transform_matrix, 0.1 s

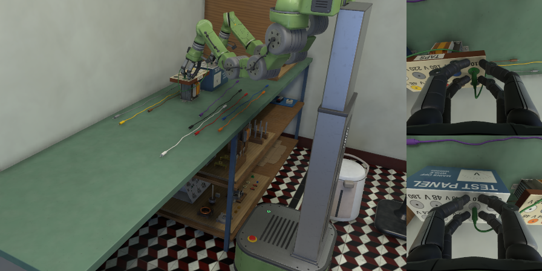R 640 -397 164, 29 2 -96, -8 100 -1, 14, tips 18 -15 147, 18 15 147, -18 16 147, -18 -16 147. L 639 -80 163, 31 2 -95, 9 99 5, 15, tips 18 15 147, 18 -15 147, -18 -16 147, -18 15 147. Base. Camera -280 1553 742, 40 -80 -44, -89 -46 3
right matrix: -0.953 -0.084 0.291 0.640 -0.083 0.996 0.018 -0.397 -0.292 -0.006 -0.957 0.164; gripper: 0.014; thumb: 0.018 -0.015 0.147; index: 0.018 0.015 0.147; middle: -0.018 0.016 0.147; ring: -0.018 -0.016 0.147
left matrix: -0.946 0.088 0.312 0.639 0.100 0.995 0.023 -0.080 -0.309 0.054 -0.950 0.163; gripper: 0.015; thumb: 0.018 0.015 0.147; index: 0.018 -0.015 0.147; middle: -0.018 -0.016 0.147; ring: -0.018 0.015 0.147
base: 0.000 0.000 0.000

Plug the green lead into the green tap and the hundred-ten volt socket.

right matrix: -0.953 -0.084 0.291 0.643 -0.083 0.996 0.018 -0.396 -0.292 -0.007 -0.957 0.182; ring: -0.018 -0.016 0.146
left matrix: -0.952 0.089 0.294 0.640 0.090 0.996 -0.010 -0.080 -0.294 0.017 -0.956 0.180; ring: -0.018 0.016 0.147
